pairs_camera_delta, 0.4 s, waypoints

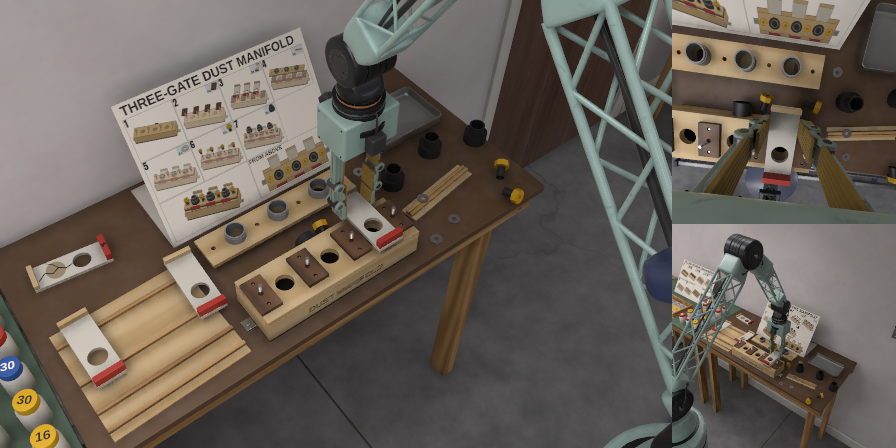R 35 -49 1358, -1 64 77, 80 -45 39, 55. Camera 1117, 1 -64 -77

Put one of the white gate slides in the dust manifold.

position x=-2 y=-1 z=+6 rotation rx=-2.9 ry=+1.2 rz=-1.0 grip=-9
